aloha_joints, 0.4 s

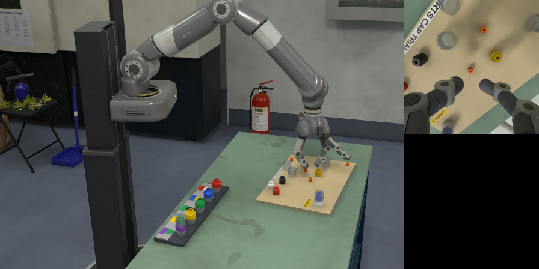R joints 8 51 -5 84 -7 51 -52, 684 -123 907, 2 0 -100, 92 40 2, 23, tips 0 -24 176, 30 125 157, 0 22 178, -30 123 159. Torso joints 836. Base. Camera 561 -1900 1718, -14 92 -37, 99 13 -3
[0.137, 0.893, -0.091, 1.467, -0.122, 0.893, -0.916, 0.15, 0.000, -0.024, 0.176, 0.030, 0.125, 0.157, 0.000, 0.022, 0.178, -0.030, 0.123, 0.159, 0.836, 0.000, 0.000, 0.000]

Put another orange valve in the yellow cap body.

[0.143, 0.959, -0.082, 1.454, -0.103, 0.830, -0.899, 0.15, 0.000, -0.025, 0.176, 0.030, 0.125, 0.157, 0.000, 0.022, 0.177, -0.030, 0.125, 0.156, 0.836, 0.000, 0.000, 0.000]
